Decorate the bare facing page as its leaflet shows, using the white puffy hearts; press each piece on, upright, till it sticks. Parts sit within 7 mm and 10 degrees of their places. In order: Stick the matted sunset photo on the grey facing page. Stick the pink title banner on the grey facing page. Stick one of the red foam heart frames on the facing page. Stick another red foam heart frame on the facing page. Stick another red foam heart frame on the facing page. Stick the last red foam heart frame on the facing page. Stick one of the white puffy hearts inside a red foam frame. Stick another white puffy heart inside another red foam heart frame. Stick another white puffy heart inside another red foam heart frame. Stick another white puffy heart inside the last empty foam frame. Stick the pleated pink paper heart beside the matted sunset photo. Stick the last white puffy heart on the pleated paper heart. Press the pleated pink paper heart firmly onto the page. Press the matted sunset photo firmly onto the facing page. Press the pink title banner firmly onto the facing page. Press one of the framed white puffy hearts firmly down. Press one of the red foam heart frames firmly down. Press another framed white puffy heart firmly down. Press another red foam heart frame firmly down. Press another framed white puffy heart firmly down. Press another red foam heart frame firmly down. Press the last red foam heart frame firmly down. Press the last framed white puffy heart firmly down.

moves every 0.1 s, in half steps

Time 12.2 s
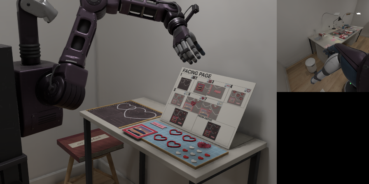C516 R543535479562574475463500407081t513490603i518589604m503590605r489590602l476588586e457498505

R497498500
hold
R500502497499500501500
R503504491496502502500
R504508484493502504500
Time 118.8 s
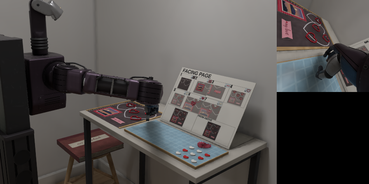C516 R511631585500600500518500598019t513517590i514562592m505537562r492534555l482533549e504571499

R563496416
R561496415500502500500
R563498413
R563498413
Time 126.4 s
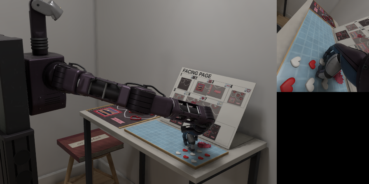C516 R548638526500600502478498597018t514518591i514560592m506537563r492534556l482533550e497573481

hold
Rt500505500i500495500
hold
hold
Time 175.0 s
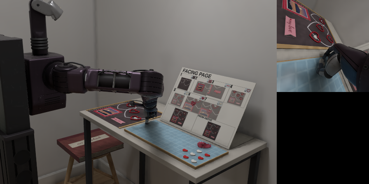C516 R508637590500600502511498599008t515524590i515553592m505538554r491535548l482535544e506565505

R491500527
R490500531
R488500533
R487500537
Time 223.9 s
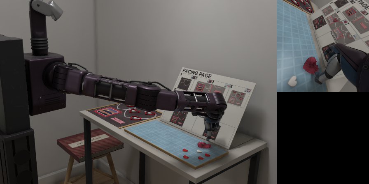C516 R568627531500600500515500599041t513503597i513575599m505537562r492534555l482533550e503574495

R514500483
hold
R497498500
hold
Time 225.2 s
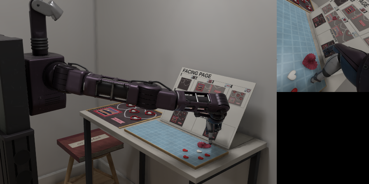C516 R570628530500600500515500599081t513490603i519589604m505587605r492534555l482533550e504575499

hold
hold
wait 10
R487502505t500510501i500492501m500494500
R476504505501502499500e489492451
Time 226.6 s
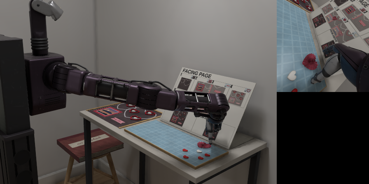C516 R570628530500600500515500599081t513489603i520589604m505590605r492534555l482533550e504575498

R470508505t500508501i500492501
R470514505503502500500m500494500
R478520506503502500500
R484520502
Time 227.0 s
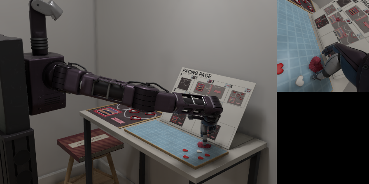C516 R565630531500600501516499599070t513499604i520580605m505582605r492534555l482533550e501574489

hold
R496502499
hold
hold
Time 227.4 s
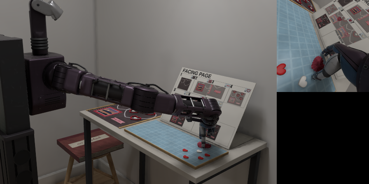C516 R563633531500600501517499599068t513499604i520580605m505580605r492534555l482533550e500574488

R499506501501500499500
R499512501503500500500
R499510501
R499506501
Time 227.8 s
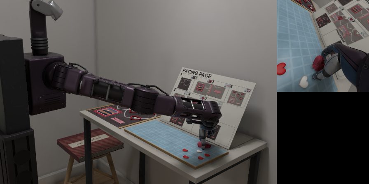C516 R564635531500600503517497599068t513499604i520580605m505580605r492534555l482533550e501576489

R499502501
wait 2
Rt500506500i500496500m500495500
hold
Rt500506500i500496500m500495500
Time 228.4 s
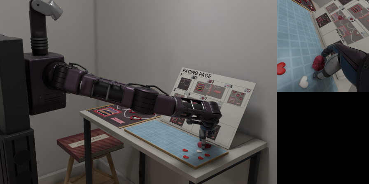C516 R564635531500600503517497599061t513503604i519577605m505575605r492534555l482533550e501576489

Rt500506500i500496500m500495500
Rt500506500i500496500m500495500
Rt500506500i500496500m500495500
Rt500506500i500496500m500495500
Rt500501500i500496500m501500500
Rt500502500i501500500m500499500
Rt500507500i500498500m500497500r500500499l500500499
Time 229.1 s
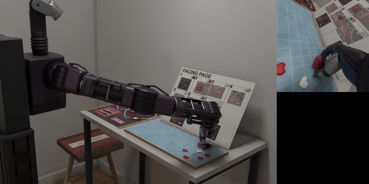C516 R564635531500600503517497599052t513507604i520572605m505571605r492534555l482533550e501576489

Rr500500497l500500498
R497498500t500508500
R497496500i500497500m500496499l500500498
R499494501r500500498l500500498
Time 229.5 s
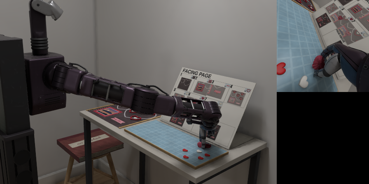C516 R564635531500600503516497599050t513508604i520572605m505571605r492534553l482533547e501576489

R499490501r500500498
R496488502l500501498
R496490502t501506500i499497500m500496500r500501498
R497494500
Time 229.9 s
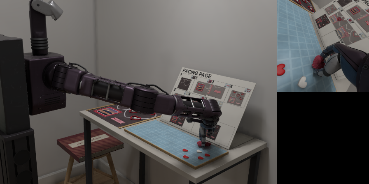C516 R564633531500600503516497599046t513511605i520569605m505570605r492534550l482534545e500575488

hold
Rt500506500i500498500m500494500
hold
Rt499504500m500496499
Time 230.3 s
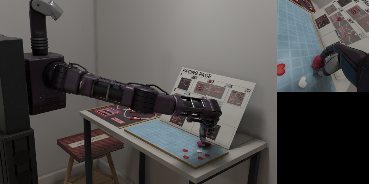C516 R564633531500600503517497599045t513511605i519567605m505570606r492535550l482534545e500575488

Rt500501500i500501500m500499499
Rt500499500i500503500m500501499
Rt500496500i500505500m500503500
Rt500494500i500506500m500505500
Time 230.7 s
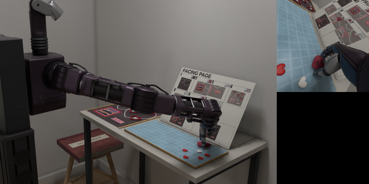C516 R564633531500600503517497599050t513509605i519571606m505572605r492535550l482534545e500575488

Rt500488500i500511500m500510500r500500502l500500501
Rm500508500r500500503l500500502
Rl500500503
Rr500500503
hold
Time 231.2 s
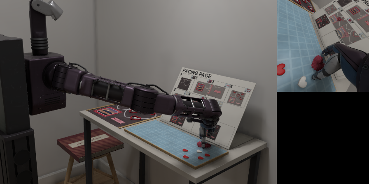C516 R564633531500600503517497599070t513498605i520580606m505581605r492534553l482534547e500575488

Rl500500501
Rr500500501l500500501
hold
R499494501r500499501
R497488500l501499501
R497484500
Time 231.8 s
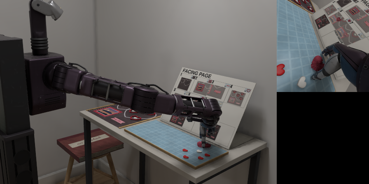C516 R564632531500600503517497599070t513498605i519581606m505581605r492534555l482534549e500574488

R497482500
R499482501
R499484501
hold
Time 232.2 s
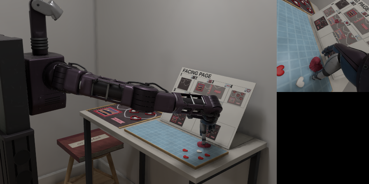C516 R564629531500600503517497599070t513498605i519581606m505581605r492533555l482533550e500573487

R496496502
hold
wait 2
Rm500499500
Rt500498500i499503500m499488498
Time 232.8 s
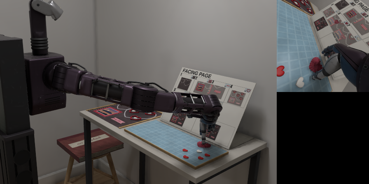C516 R564628531500600503517497599070t513498605i519581606m505581605r492533555l482533550e500573487

Rt500495499i496506499m499466484
Rt500493499i494507499m500460469
Rt500494498i495505498m501471463
Rt500496499i497503499m501487475
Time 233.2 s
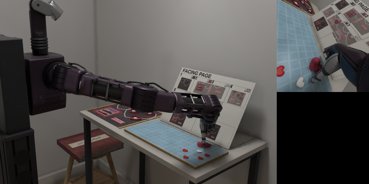C516 R564628531500600503517497599060t513491604i514588604m505539572r492533555l482533550e500573487

hold
Rm500498494
hold
Rt500505501i500497501
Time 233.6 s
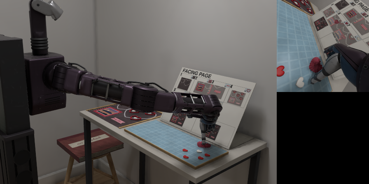C516 R564628531500600503517497599061t513489603i513589604m505536564r492533555l482533550e500573487

R499500501t500510499i499490499
R499504501i500489497
R497510503t500507496
R497516503t500505496i500496497
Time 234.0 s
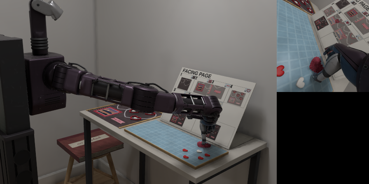C516 R564630531500600503516497599044t513500601i513577601m505536563r492533555l482533550e500574488

R499518504499500499500t500506500i500496501m500500499r500500499
R499518504t500502497i500498497r500501500
R497514503t500503499i500498500
R496510502500498500500t500499497i500501497r500500501
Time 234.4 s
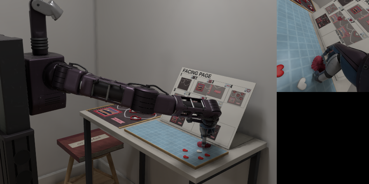C516 R564633532501600502516498599038t513504599i513574600m505536562r492534555l482533550e501575489

Rt500501499i500499500r499500500
Rt500498498i500501498
R499498501
hold
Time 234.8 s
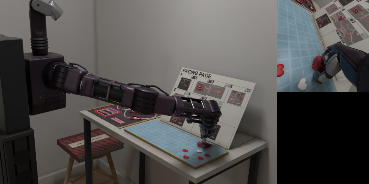C516 R564634532501600502516498599040t513503597i513575598m505536562r491534555l482533550e501576489

hold
R496504502
R496508502
R496510502
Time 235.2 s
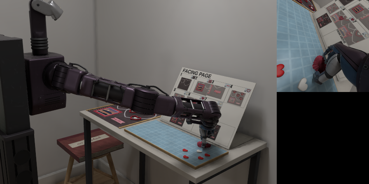C516 R564635532501600502516498599040t513503597i513575598m505536562r491534555l482533550e501576490

R497508500
R497506500
hold
hold
Rt500506495i500495494
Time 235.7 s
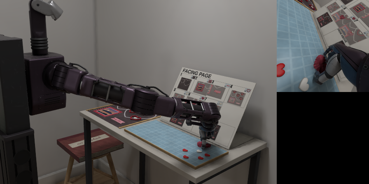C516 R563636532501600502516498599040t513503597i513575598m505536562r491534555l482533550e501577490

R499502501
R499502501t500505495i500495494
R497502500i500496498
Rt500503499i500498500
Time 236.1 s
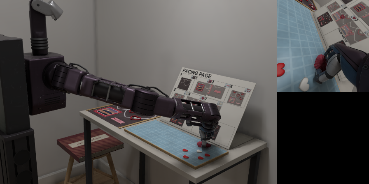C516 R564637532501600502516498599032t513508592i513570592m505536562r491534555l482533550e501577490

R497502500t500505500i500496501m500500498r500500498l500500498
Rm500500497
Rt500505499i501495499r500500497
Ri501495499m500500497l501500498
Rr500500498
Rm500500497r500500498l501501498
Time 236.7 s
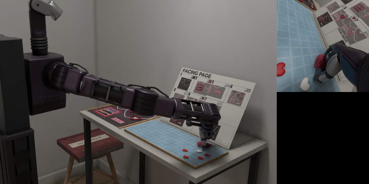C516 R564637532501600502516498599031t513510591i513571592m505536557r491534552l482533546e501577490

hold
Rm500500498r500500498l500500498
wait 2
Rt500502500i500497500l500501500
Rt501500500i500499500r500500501l500500501
Rt500498500i500502503
Rt500496502i500505506
Rt500495503
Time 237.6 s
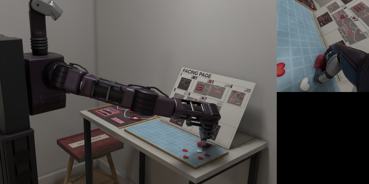C516 R564637532501600502516497599032t513509591i513571593m505536555r492533551l482533546e501577490

hold
Ri500502502
Rt499500500i500502501
Ri500503501
hold
Ri500504501
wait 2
R499506501497500500500t501506497i500496495m500500507r500500505l501500504
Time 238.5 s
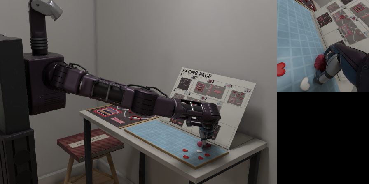C516 R563637532501600503516497599038t512505594i513575598m505536555r492533551l482533546e501577490

R499506501496500502500i500496494
R499506501i500495494
R499502501497500500500t500501500i500498502
R497500503t499503500i500495503m500501499r500501499l500500499
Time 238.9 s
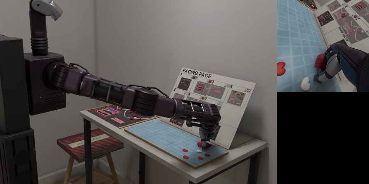C516 R564638532500600501516499599033t513509591i512573593m505536562r492533556l482533550e501578491

R497502503t499504500i500494503m500500497r500500497l500500498
R499504501497500500500t500505499i501494500
Rm500500497l500500498
Rm500500497r500500498l500500498
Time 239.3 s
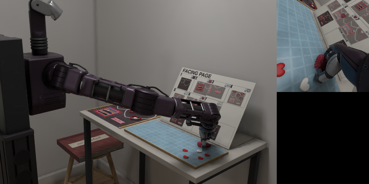C516 R564637532500600500516499599032t513509592i512572595m505537559r492533553l482533547e501577491

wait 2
Rm500500497r500500498l501501498
R497502500497500500500
hold
R499502501496500502500
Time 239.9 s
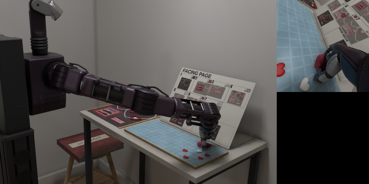C516 R564637532500600500516500599032t513509591i513572595m505537555r492533550l482534545e501577491

Rt499504499m500501500r500501499l500501499
hold
R497502500
hold
Rr500501499
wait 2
